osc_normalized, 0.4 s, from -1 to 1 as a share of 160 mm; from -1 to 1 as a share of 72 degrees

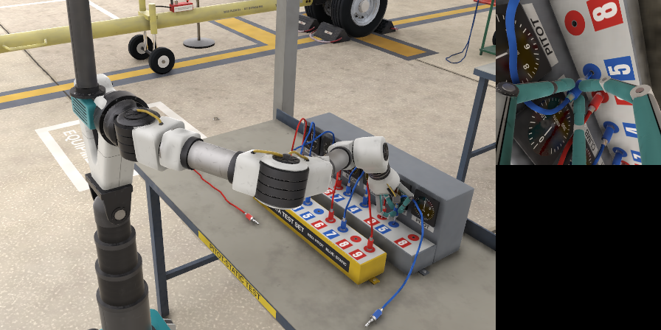R 693 -462 125, 53 6 -84, -56 77 -30, 10, tips 0 -12 199, 6 4 198, -12 9 200. Base. Camera -408 -1311 1020, 49 72 -49, 83 -56 1

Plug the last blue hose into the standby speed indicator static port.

[-0.001, 0.000, -0.042, 0.000, 0.000, 0.000, 1.00, 0.000, 0.000, 0.000, 0.000, 0.000, 0.000, 0.000, 0.000, 0.000, 0.000, 0.000, 0.000]
